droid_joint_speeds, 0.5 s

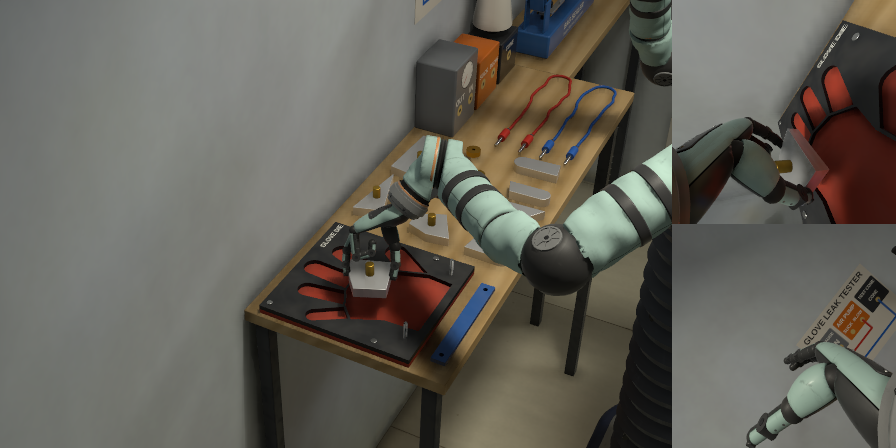R joints 44 15 -14 138 26 -91 149, 480 -72 482, 59 79 17, 81 -59 -5, 81, tips 13 -10 103, 18 89 104, 3 89 105. L joints 41 55 -43 96 54 -106 86, 526 380 74, -15 39 -91, -94 -33 1, 40, tips 13 -4 105, 13 -75 105, 6 -38 53. Torso joints 280. Base. Camera -44 1471 1096, 40 -69 -60, -87 -49 -2

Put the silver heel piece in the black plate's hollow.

[0.00, 0.00, 0.00, 0.00, 0.00, 0.00, 0.00, 0.00, 0.000, 0.000, 0.000, 0.000, 0.000, 0.000, 0.000, 0.000, 0.000, -0.03, -0.04, -0.04, -0.12, -0.11, 0.11, 0.01, 0.70, 0.000, 0.000, 0.000, 0.000, 0.000, 0.000, 0.000, 0.000, 0.000, 0.000, 0.000, 0.000, 0.000]
